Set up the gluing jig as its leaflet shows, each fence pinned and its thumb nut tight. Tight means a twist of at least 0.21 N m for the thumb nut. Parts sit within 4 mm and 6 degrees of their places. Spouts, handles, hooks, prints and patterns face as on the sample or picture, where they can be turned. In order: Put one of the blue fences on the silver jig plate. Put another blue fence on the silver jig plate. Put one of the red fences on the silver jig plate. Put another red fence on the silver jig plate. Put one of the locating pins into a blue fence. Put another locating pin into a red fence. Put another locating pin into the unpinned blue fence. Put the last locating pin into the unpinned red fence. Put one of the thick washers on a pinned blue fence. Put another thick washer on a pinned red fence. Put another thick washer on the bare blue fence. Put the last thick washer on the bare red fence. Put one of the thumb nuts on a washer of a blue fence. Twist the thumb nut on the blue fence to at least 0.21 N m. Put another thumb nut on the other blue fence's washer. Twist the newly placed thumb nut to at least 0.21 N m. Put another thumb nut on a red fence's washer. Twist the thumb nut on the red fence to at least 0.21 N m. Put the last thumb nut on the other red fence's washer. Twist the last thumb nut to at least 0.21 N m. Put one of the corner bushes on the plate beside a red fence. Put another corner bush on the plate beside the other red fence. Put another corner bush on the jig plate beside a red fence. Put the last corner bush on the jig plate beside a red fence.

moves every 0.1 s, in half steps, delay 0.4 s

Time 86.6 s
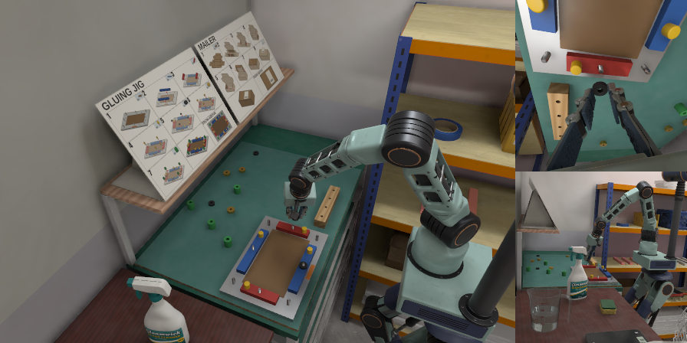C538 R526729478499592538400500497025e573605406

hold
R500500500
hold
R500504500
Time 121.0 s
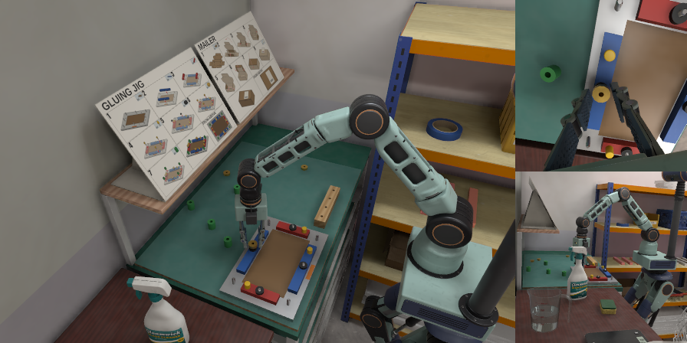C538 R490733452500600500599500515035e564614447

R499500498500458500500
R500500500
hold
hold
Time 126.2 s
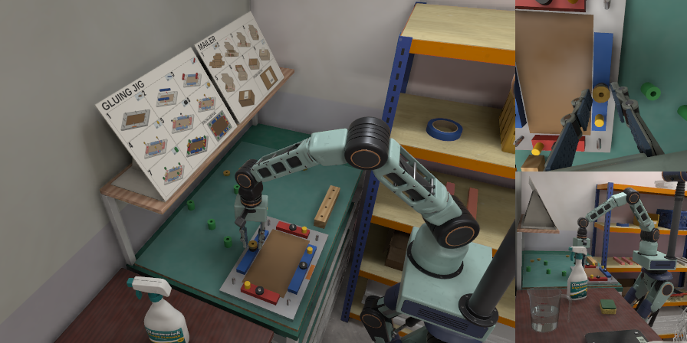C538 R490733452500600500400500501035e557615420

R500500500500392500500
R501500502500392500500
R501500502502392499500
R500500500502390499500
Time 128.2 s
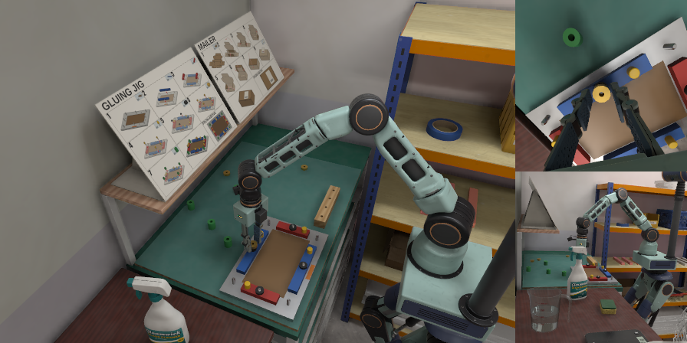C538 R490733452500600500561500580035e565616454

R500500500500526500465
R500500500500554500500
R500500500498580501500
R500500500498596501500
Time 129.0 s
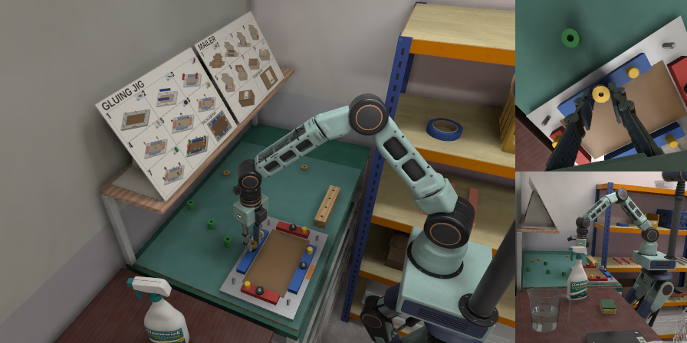C538 R490733452500600500574500568027e565616452

R500500500500610500500
R500500500500608500500
R500500500500612500500
R500500500500610500500
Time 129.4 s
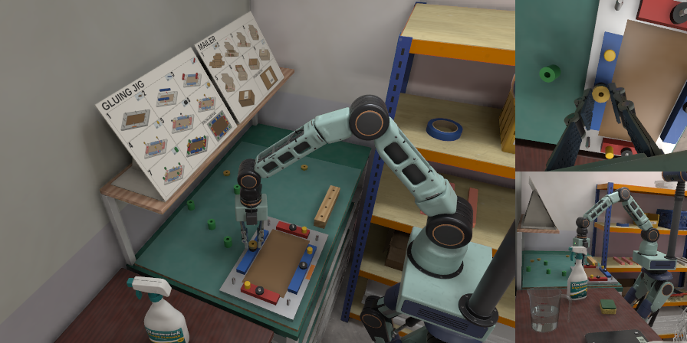C538 R490733452500600500600500494027e563614445

R500500500498610501500
R500500500498608501500
R500500500500610500500
R500500500500608500500
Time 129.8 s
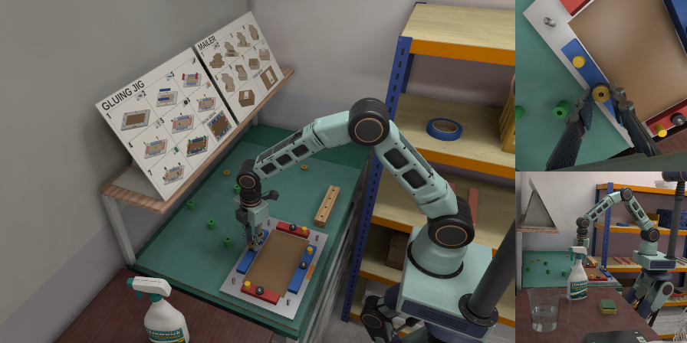C538 R490733452500600500563500423027e562613438

R500500500500608500500
R500500500498608501500e490504463
R500500500498610501500
R500500500500612500500
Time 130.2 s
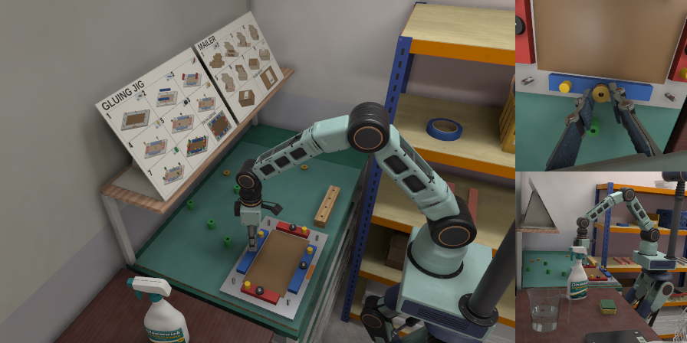C538 R490733452500600500485500401027e560613432

R500500500500610500500
R500500500500610500500
R500500500500610500500
R500500500500612500500
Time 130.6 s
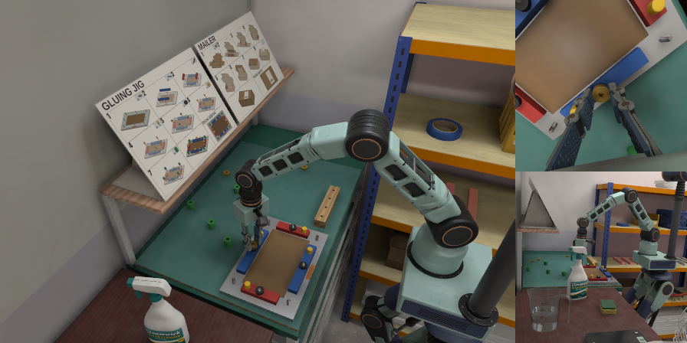C538 R490733452500600500418500443027e558614424

R500500500500610500500
R500500500500608500500
R500500500498610501500
R500500500497606499500
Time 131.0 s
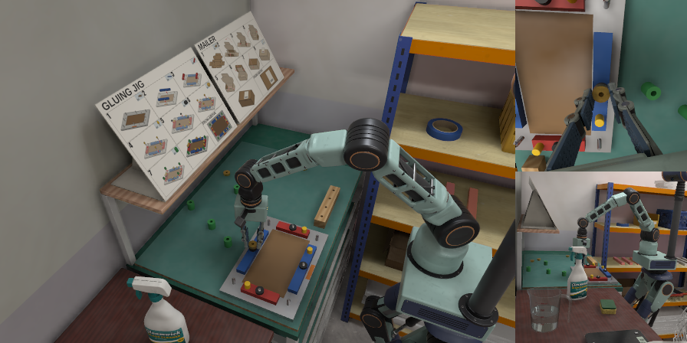C538 R490733453500600500403500522027e557616418

R500500500499592498500
R499500498499574498500
R499500498500544500500
hold
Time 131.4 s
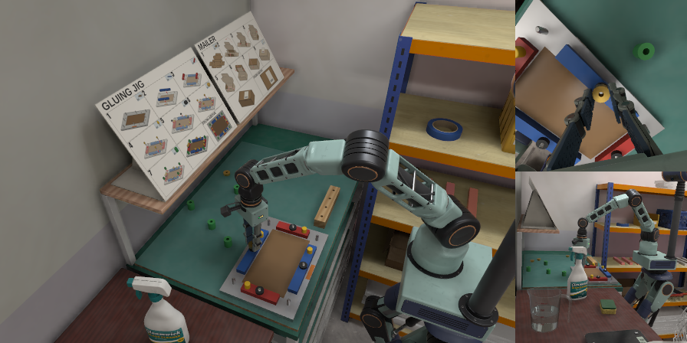C538 R490733453500600500450500587027e555619411

R500500500500502500500
hold
R500500500500496500510
R499500498500474500508
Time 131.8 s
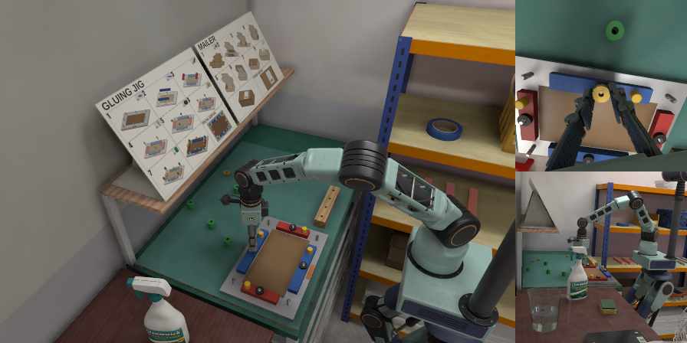C538 R490733453500600500502500600027e553622407

R500500500500448500500
R501500502500422500500e505490517
R501500502500404500500
R500500500501394502500
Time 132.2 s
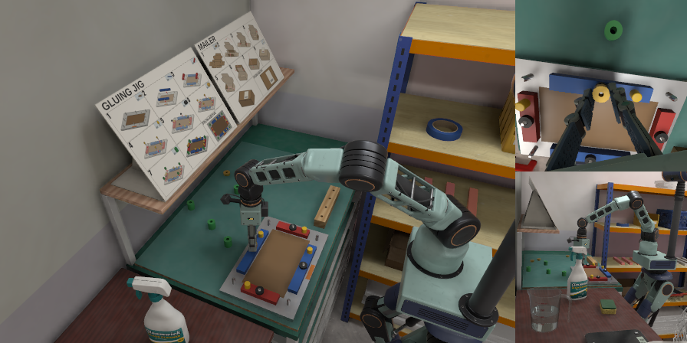C538 R490733453500600500502500600029e553622407

R500500500501392502500
R502500499502390499500
R500500500502392499500
R500500500500390500500
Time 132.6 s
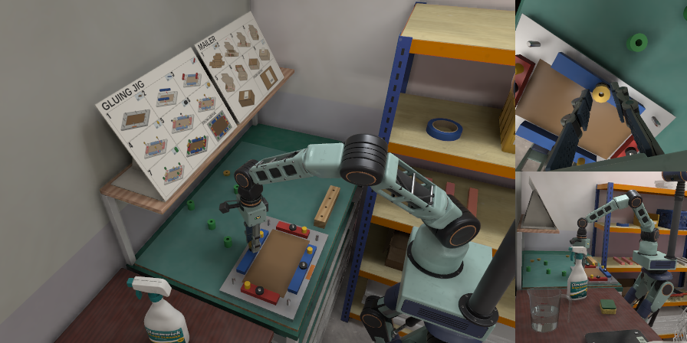C538 R490733453500600500450500586035e554620411

R500498500500390500500
R500500500500390500500
R500500500500390500500
R501500502500390500500
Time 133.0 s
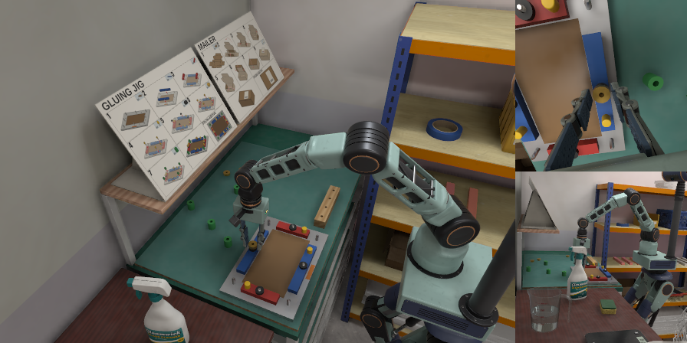C538 R490734452500600501403500522035e556616418

R500500500500392500500
R500500500500392500500
R500500500502388499500
R500500500502390499500
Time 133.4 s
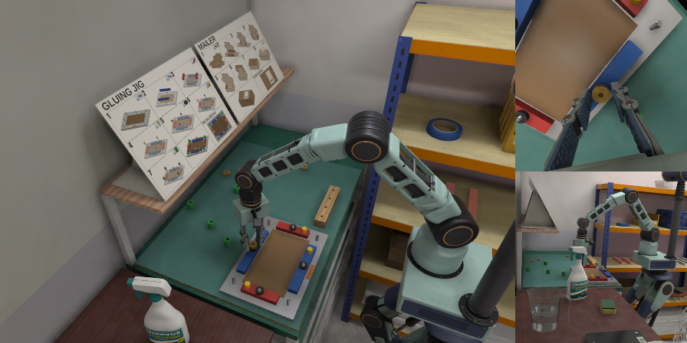C538 R490733452500600500418500443035e558614425

R500500500500392500500
R501500502500392500500
R500500500500390500500
R499500498500390500500
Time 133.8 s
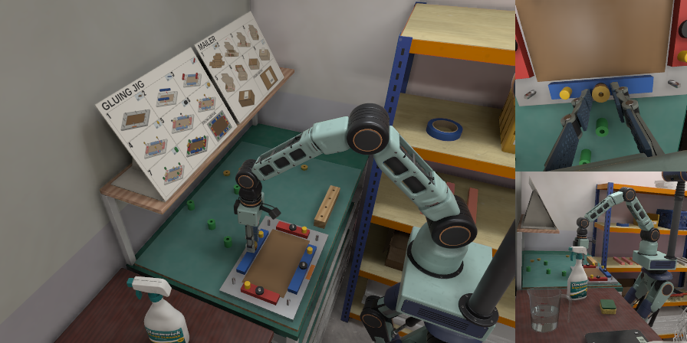C538 R490734452500600500486500401035e560613432

R500500500500390500500
R501500502502392499500e506504524
R500500500502390499500
R499500498500390500500
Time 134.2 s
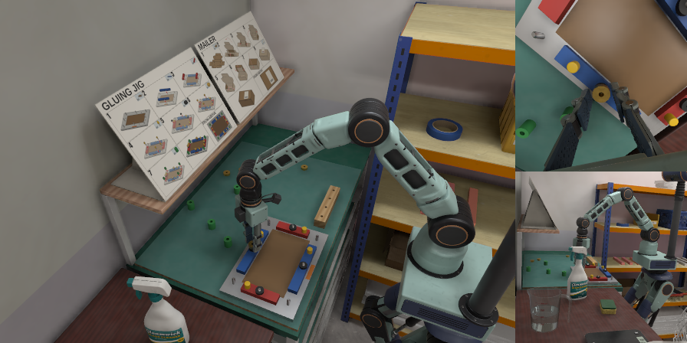C538 R490733452500600500563500423035e562613439

R501500502500392500500
R501502502502392499500
R499502498502396499500
R499500498499408498500
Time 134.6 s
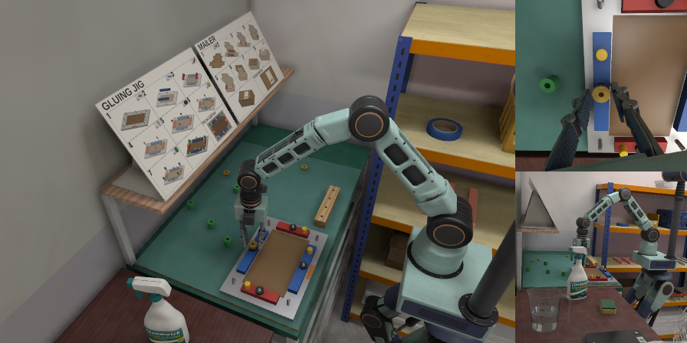C538 R490733452500600500600500495035e563614445

R500498500499426498500
R501500502500458500500
R500500500500486500500
hold
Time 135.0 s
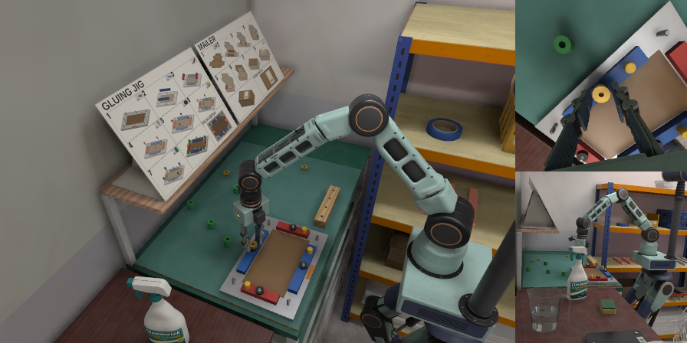C538 R490734452500600501573500569035e565616452

hold
R500500500500526500465
R500500500501556502500
R500500500501580502500
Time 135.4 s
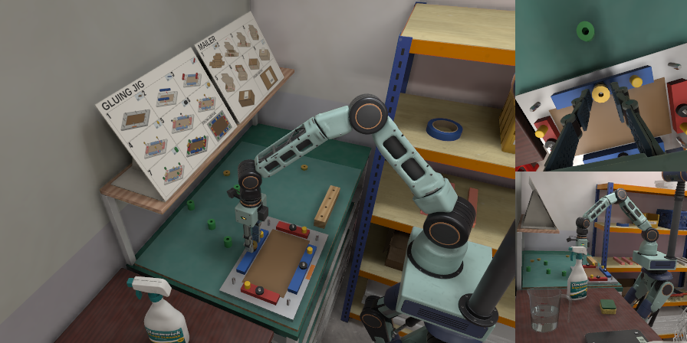C538 R490733452500600500544500590035e565617455

R500500500498596501500
R500500500498606501500
R500500500500608500500
R500500500500608500500
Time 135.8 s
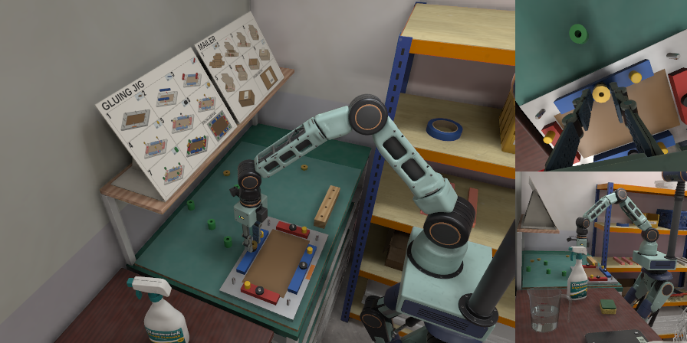C538 R490733452500600500562500579029e565616453

R500500500500608500500
R500500500500610500500e492494462
R500500500500610500500
R500500500500608500500
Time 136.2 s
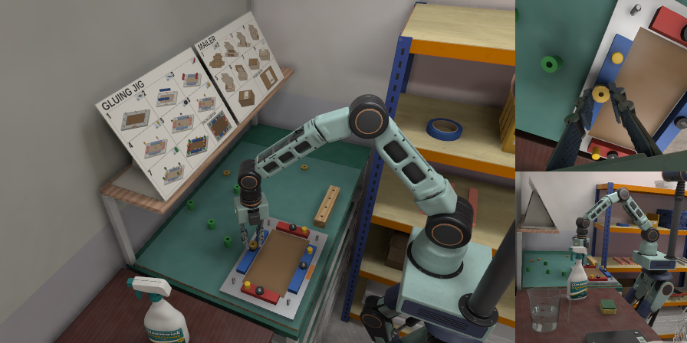C538 R490734452500600500599500514027e564615447

R500500500500610500500
R500500500500612500500
R500500500500610500500
R500500500500610500500
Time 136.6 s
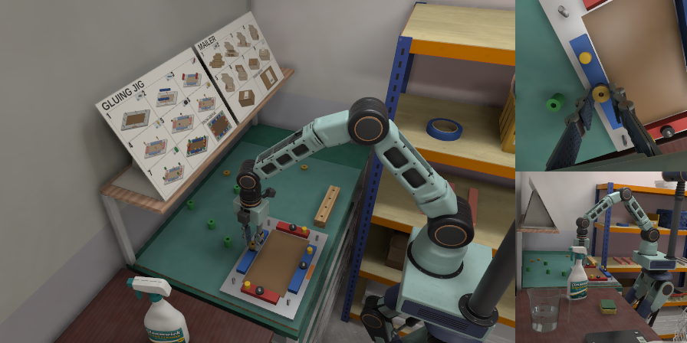C538 R490734452500600500578500437027e562614440

R500500500499610503500
R500500500499608503500
R500500500498610501500
R499500498497610499500
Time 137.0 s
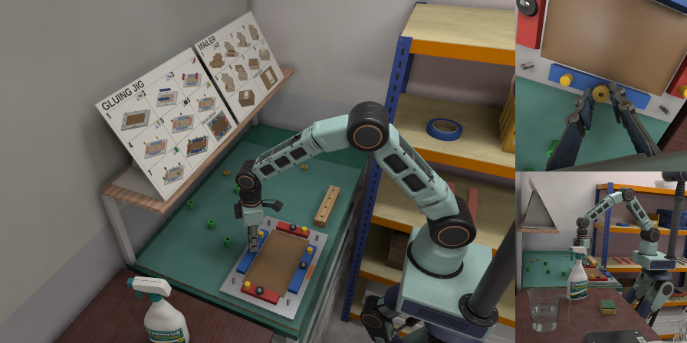C538 R490734452500600500507500400027e560614433

R499500498500610500500e488508462
R499500498500610500500
R500500500500610500500
R500500500500608500500
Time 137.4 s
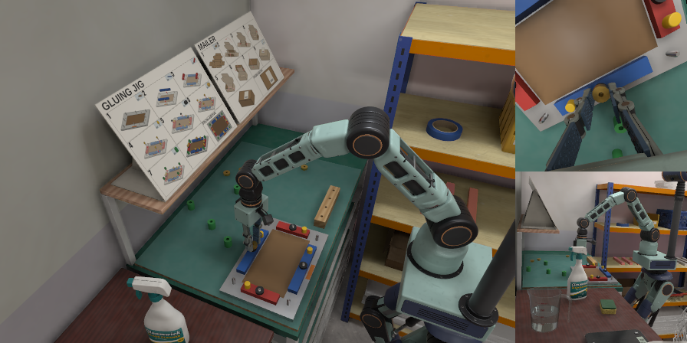C538 R490734452500600500431500428027e559614427

R500500500500610500500
R499500498498610501500
R499500498498610501500
R499500498499608498500
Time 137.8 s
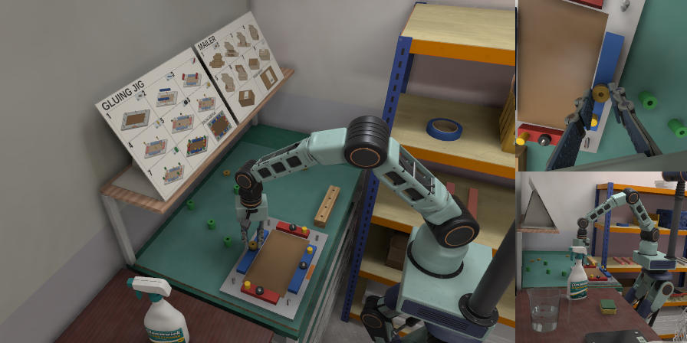C538 R490734453500600500400500502027e557616420

R499500498499606498500e487522464
R500500500500592500500
R500500500500574500500
R499500498500542500500
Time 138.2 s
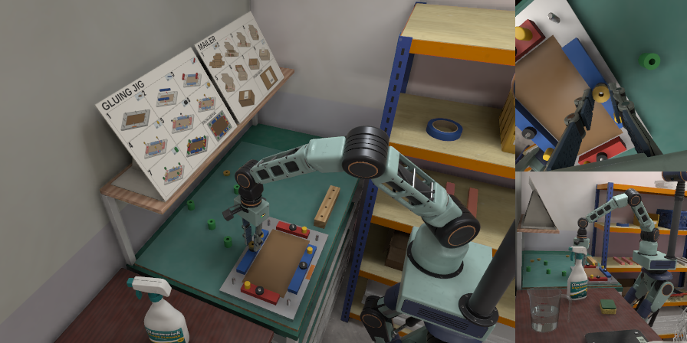C538 R490734453500600500433500574027e555618413

R499500498500514500500
hold
hold
R500500500500470500510
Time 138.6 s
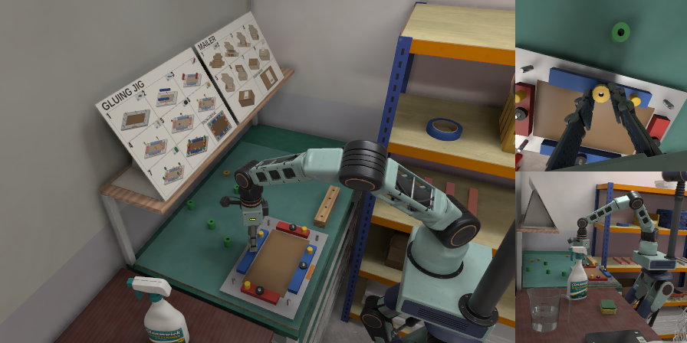C538 R490734453500600500496500600027e553622407

R500500500500440500508
R500500500500414500500
R500500500500394500500
R500500500500388500500
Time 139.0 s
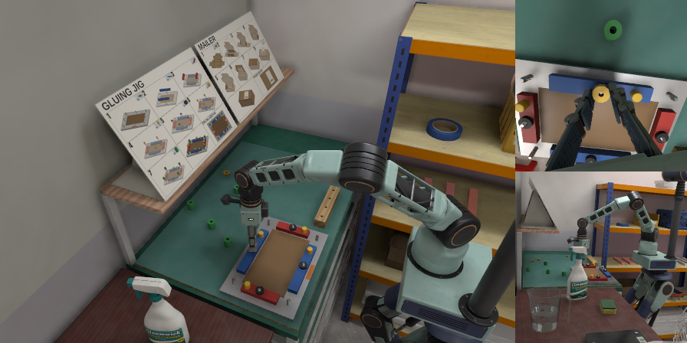C538 R490734453500600500503500600027e553622406

R500500500500384500500
R500500500501382502500
R501500502501386502500
R500498500500386500500
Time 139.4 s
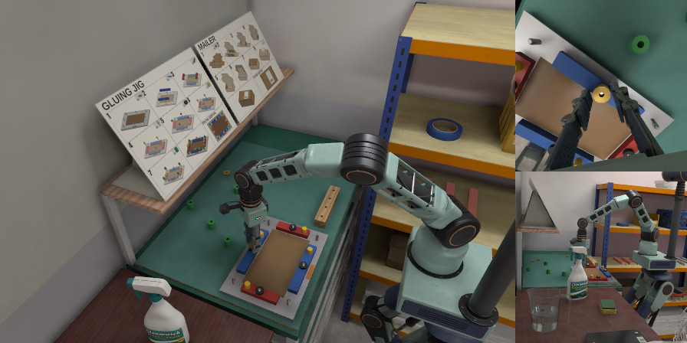C538 R490734453500600500446500584035e554619411

R500500500502384499500
R500500500502384499500
R502500499500386500500
R500500500500384500500
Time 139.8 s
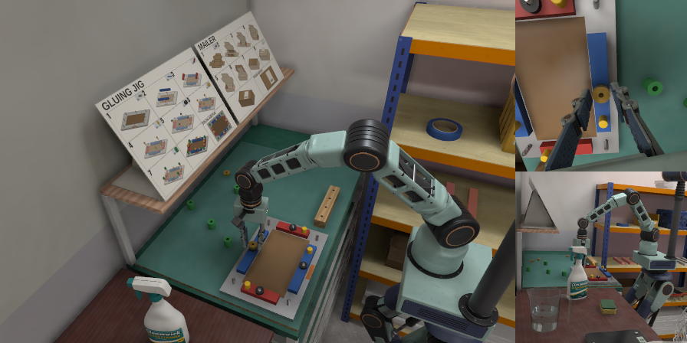C538 R490734452500600500401500513035e557616419

R501500502500384500500e507496527
R500500500500384500500
R500500500502384499500
R500500500502382499500
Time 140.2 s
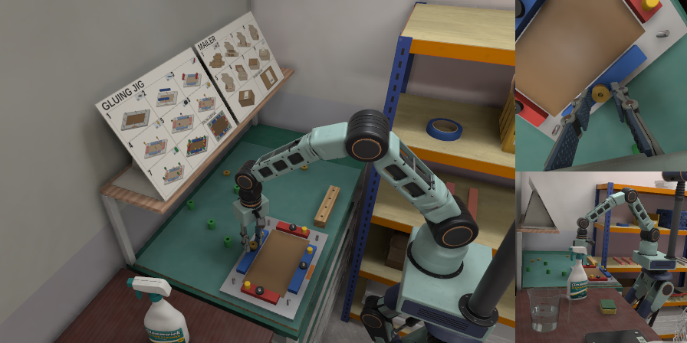C538 R490734452500600500427500432035e559614426

R500500500500384500500
R500500500500384500500
R501500502500384500500
R500500500502384499500
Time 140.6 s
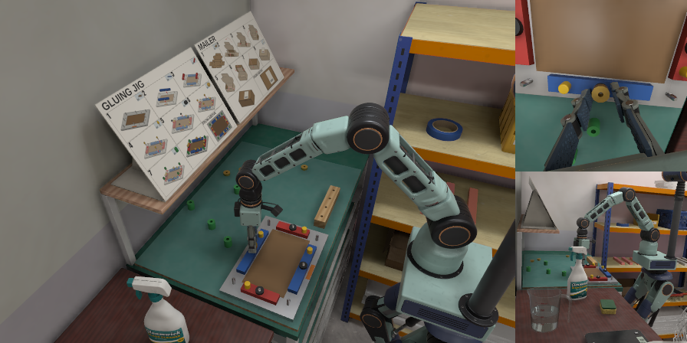C538 R490734452500600500505500400035e560614433

R500500500502388499500
R500500500500402500500
R500500500500422500500
R500500500500454500500
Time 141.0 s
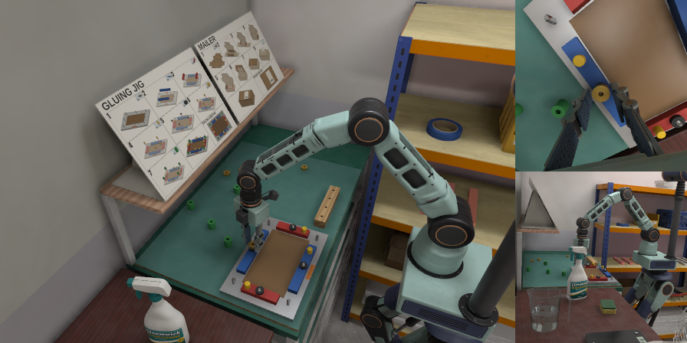C538 R490734452500600500580500440035e562614440

hold
R500502500500498500500
hold
hold
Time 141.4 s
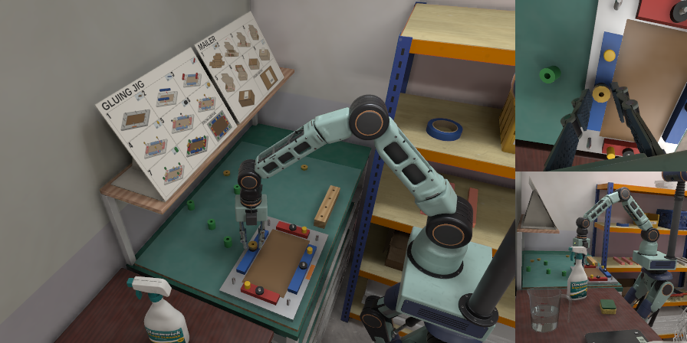C538 R490734452500600500600500509035e564614446

hold
R500500500500528500465
R500500500500560500500
R499498498500586500500
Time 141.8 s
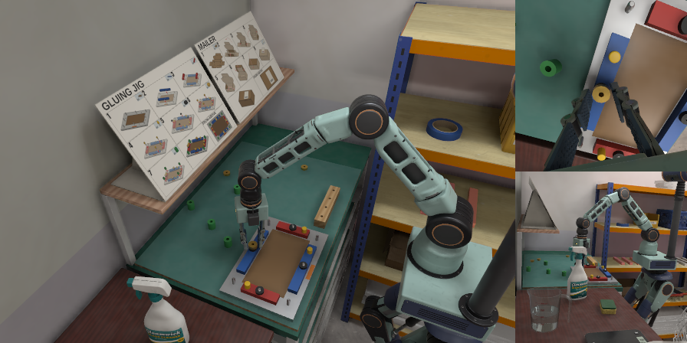C538 R490734452500600500599500516035e564615447

R500498500498604501500
R499500498498612501500
R499500498500616500500
R499500498500616500500
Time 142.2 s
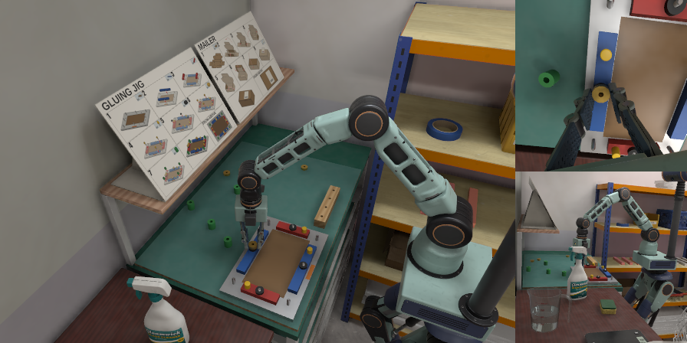C538 R490734452500600500599500487028e563614445

R499500498500618500500
R499498498498618501500e491500460
R499498498498614501500
R499498498500616500500
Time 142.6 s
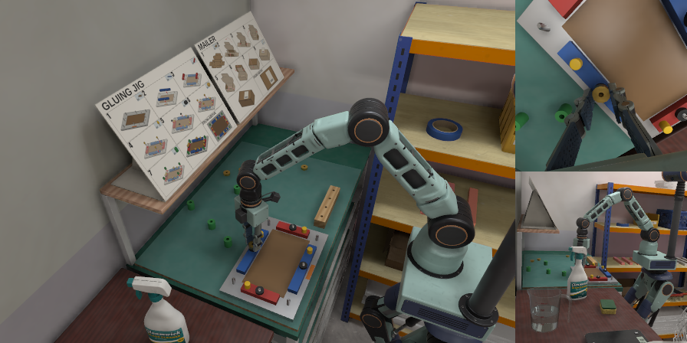C538 R490734452500600500556500417027e562614439

R499498498500616500500
R499498498498616501500
R499498498498616501500
R499498498498614501500
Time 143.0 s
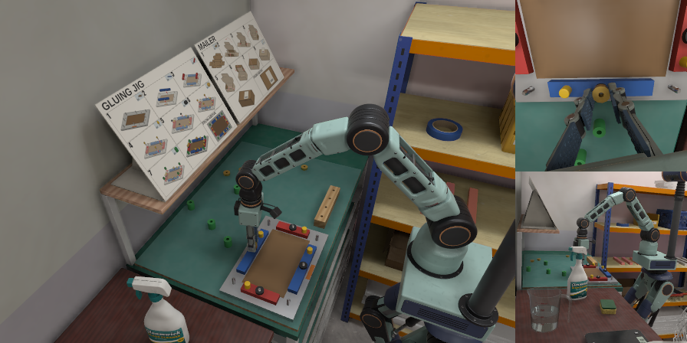C538 R490734452500600500472500404027e560614431

R499498498498616501500
R499498498498616501500
R499498498500616500500
R500500500500618500500
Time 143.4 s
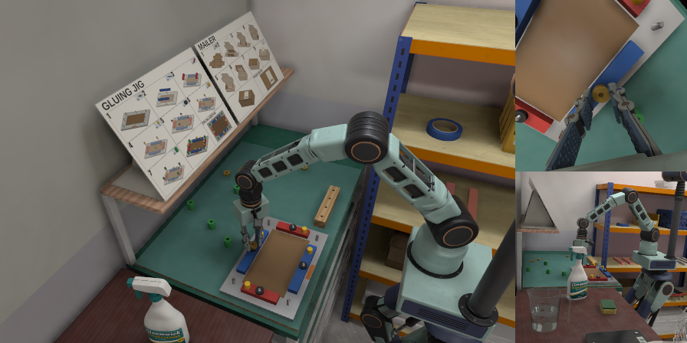C538 R490734452500600500408500460027e558615424

R501500502500618500500e488516462
R502500504500618500500
R500502500500612500500
R502502499500600500500
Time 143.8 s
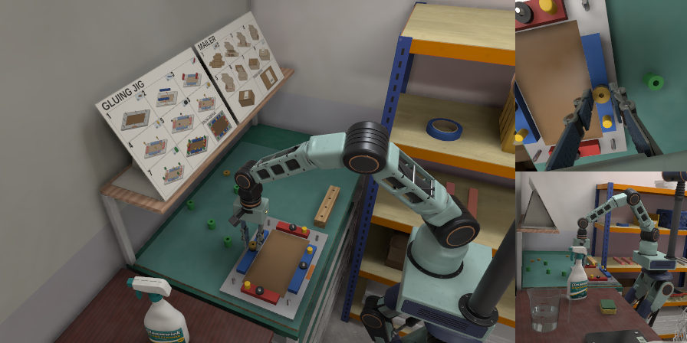C538 R490734452500600500410500544030e556617417

R502502499500582500500
R502500499500548500500
hold
hold
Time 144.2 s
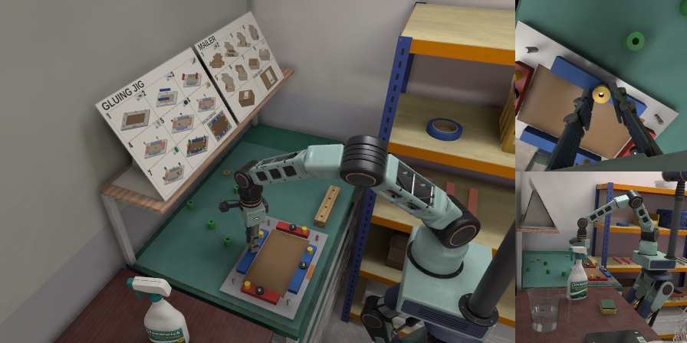C538 R490734453500600500474500596030e554620409

hold
R499500498500500500519
hold
hold
